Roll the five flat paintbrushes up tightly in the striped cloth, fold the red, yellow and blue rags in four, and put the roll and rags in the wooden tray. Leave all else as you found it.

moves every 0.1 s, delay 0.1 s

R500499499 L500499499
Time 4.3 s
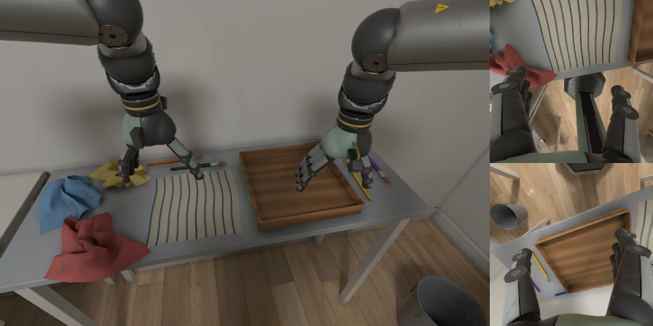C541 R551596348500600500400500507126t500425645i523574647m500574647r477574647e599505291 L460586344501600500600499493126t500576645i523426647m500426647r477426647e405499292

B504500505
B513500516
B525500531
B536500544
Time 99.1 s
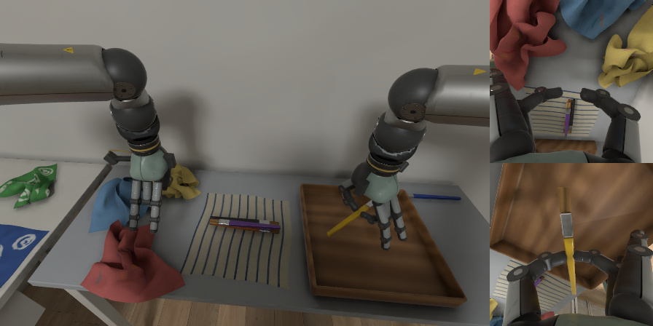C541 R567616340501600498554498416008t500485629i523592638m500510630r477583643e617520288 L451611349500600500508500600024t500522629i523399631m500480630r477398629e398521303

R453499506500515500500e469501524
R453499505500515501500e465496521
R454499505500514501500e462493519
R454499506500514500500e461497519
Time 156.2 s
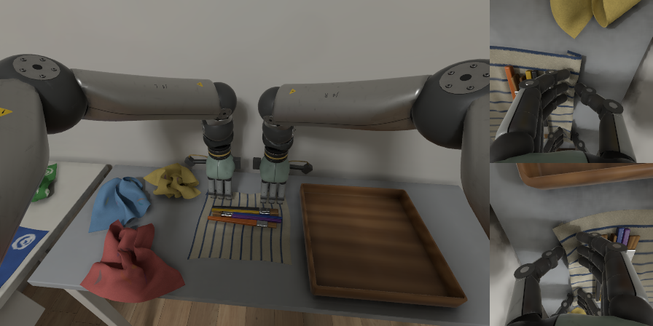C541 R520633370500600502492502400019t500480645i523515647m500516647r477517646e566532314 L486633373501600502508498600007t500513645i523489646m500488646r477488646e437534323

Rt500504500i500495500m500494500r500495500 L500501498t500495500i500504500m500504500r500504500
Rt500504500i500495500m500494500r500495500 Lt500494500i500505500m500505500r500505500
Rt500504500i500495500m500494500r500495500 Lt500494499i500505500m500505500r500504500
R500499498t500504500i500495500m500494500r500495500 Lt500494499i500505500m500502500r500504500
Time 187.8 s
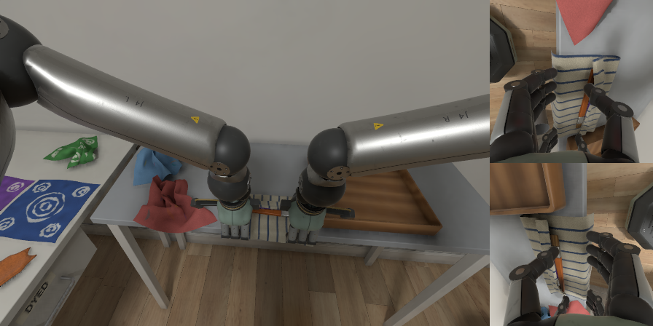C541 R536629342501594535492535407042t500471645i523530647m500530647r477532647e597525304 L499629345505594535506465594042t500529645i523471647m500470647r477468647e433522318

R503500488511501502500 L494501488510499497500
R503500487511501502500 L494501488510499497500
R503501487511500501500e496500502 L495501488510500497500e506500501
R502503488511500501500 L495502489510500497500e511500501
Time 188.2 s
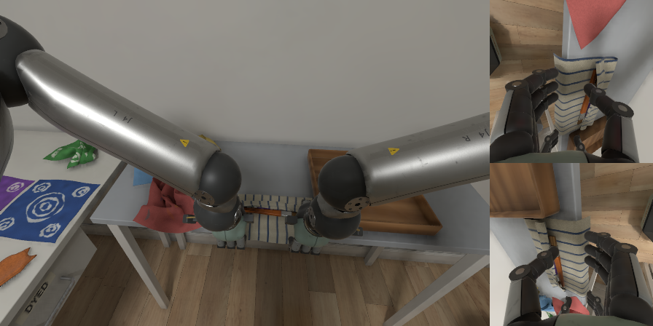C541 R537629337499587549489549413040t500471645i523528647m500528647r477529647e600525303 L496629341509587549504451587040t500529645i523472647m500471647r477472647e433522318

R501504490510500500500 L495504490510499497500
R502508490510501500500 L496508491511499498500
R501513492510501499500 L497513492511499499500
R500516493510501499500 L498516494510499499500
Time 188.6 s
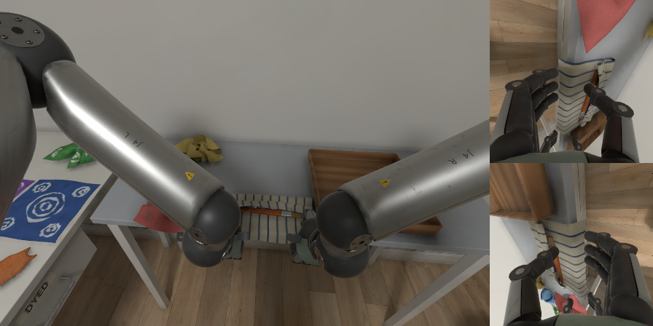C541 R538632334499578562488562422040t500471645i523528647m500528647r477528647e594527306 L495632337511578562501438578040t500529645i523472647m500471647r477472647e440523320

R499516496509501499500 L499516497508499499500
R499513499507500499500 L500514499506500499500
R500509501 L500509500504500500500
R501505501 L500504501
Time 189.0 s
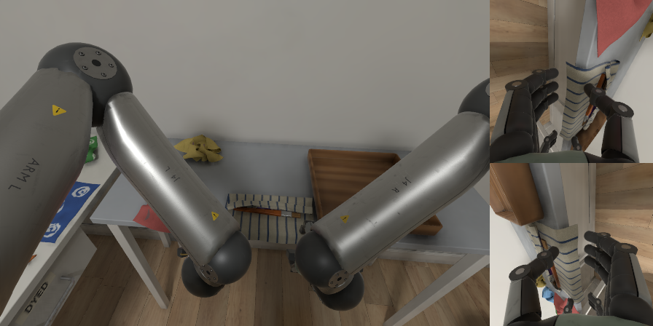C541 R538639333500571571489570430040t500471645i523528647m500528647r477528647e581534312 L495639336512571570500430571040t500529645i523472647m500471647r477472647e454531322

hold
R499500499
L500500499
L500500499
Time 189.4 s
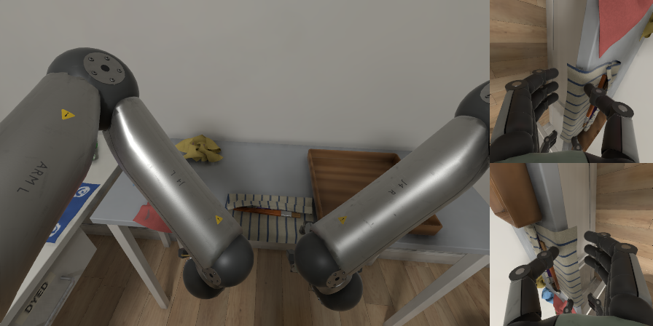C541 R538639333500571571489570430040t500471645i523528647m500528647r477528647e580536313 L495639337512570570500429571040t500529645i523472647m500471647r477472647e455532322

hold
hold
hold
R499500498
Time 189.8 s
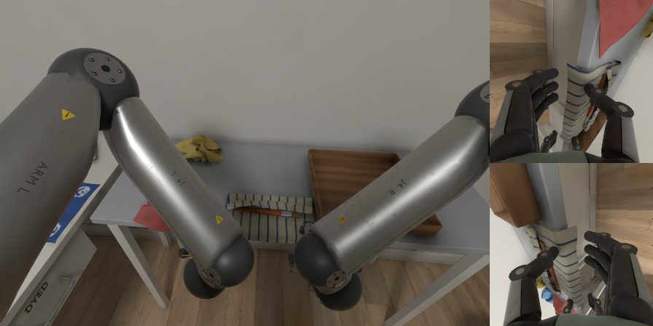C541 R538639333500571571489570430040t500471645i523528647m500528647r477528647e580536313 L495639337512570570500429571040t500530645i523472647m500471647r477472647e455532322

hold
hold
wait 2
R499499500t500499500m500501500r500501500 L500499500t500501500r500499500
R500499501501500501500t500495500i500504500m500504500r500504500 L500499501t500505500i500496500m500496500r500496500
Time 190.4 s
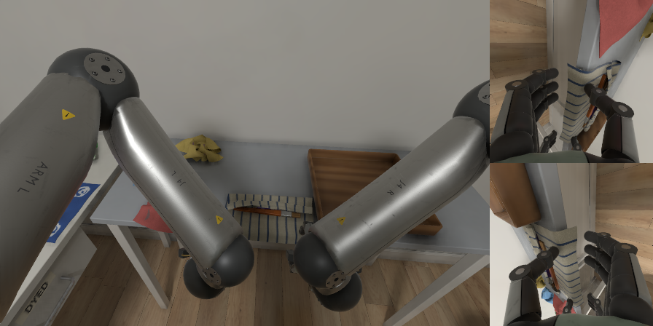C541 R538640333500571571489570430040t500471645i523528647m500528647r477528647e580536313 L495639337512570570500429571040t500530645i523472647m500471647r477472647e455532322

R500499503t500492500i500508500m500507500r500507500 L500499503501500499500t500509499i500493500m500493500r500493500
R500499504501501501500t500491500i500509500m500509500r500509500 L500499505t500509500i500491500m500491500r500491500
R500499506t500493500 L500500505
R500499506501500500500 L500500506501501500500
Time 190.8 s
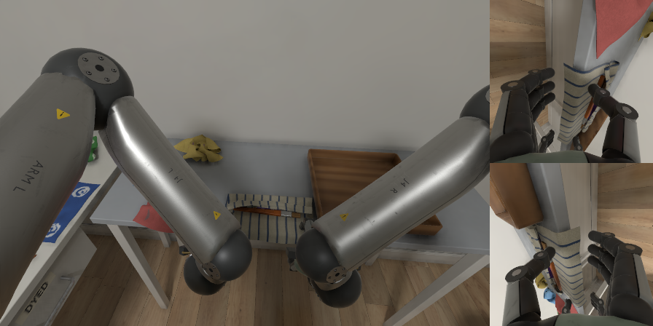C541 R538640335500570572487571431055t500464645i523536647m500536647r477536647e582536312 L495639339512570571499429570055t500537645i523465647m500464647r477464647e453532322

R500499506r500501500 L501499506
R500500506 L501499506
R500500506 L501499506
R500499506 L500499506
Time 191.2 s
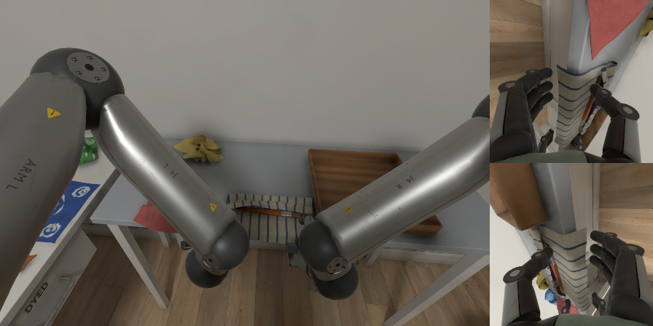C541 R538640339500569572488572431060t500461645i523538647m500538647r477538647e585536312 L495639342512569571500428570059t500539645i523462647m500462647r477462647e450532323

R500497505 L500498505
R500495504e510501497 L501496504
R500494502e509500497 L501494502
R500493499e505499498 L500493500
